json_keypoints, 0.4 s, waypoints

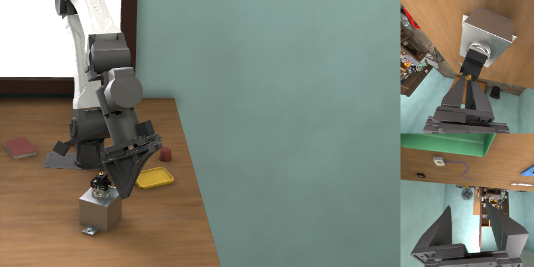R 296 -319 140, 77 18 -61, -38 90 -20, 75. L 302 392 81, 41 37 -83, -89 36 -28, 7. Camera 1346 464 758, -89 5 -46, 2 100 7
{"right": {"points": [204.0, -341.2, 213.4, 313.9, -362.4, 149.2, 278.2, -276.5, 130.0]}, "left": {"points": [252.9, 348.6, 181.1, 290.4, 397.3, 77.2, 314.1, 387.6, 84.6]}}

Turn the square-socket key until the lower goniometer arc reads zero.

{"right": {"points": [204.0, -341.2, 213.4, 313.9, -362.3, 149.2, 278.2, -276.4, 130.1]}, "left": {"points": [214.3, 364.3, 156.2, 296.4, 394.9, 73.4, 311.3, 388.9, 89.0]}}
